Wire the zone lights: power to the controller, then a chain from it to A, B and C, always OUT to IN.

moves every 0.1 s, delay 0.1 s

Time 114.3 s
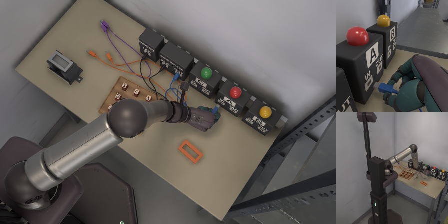C573 R545851358545579541581482445004t514533624i516560625m507544568r490541560l479540555e477738320

R503500504500501500500
R504500505
R504500506501501500500
R504500505
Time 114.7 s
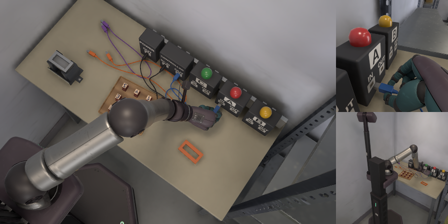C573 R547851360546579541581482444004t514533624i516560625m507544568r490541560l479540555e476739320

R503499505
hold
hold
hold
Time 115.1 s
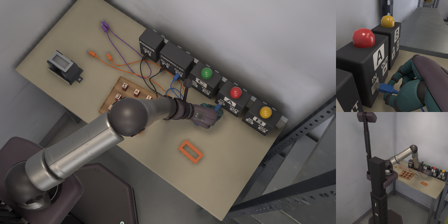C573 R548851361546579541581482444004t514533624i516560625m507544568r490541560l479540555e477739321

hold
hold
hold
hold
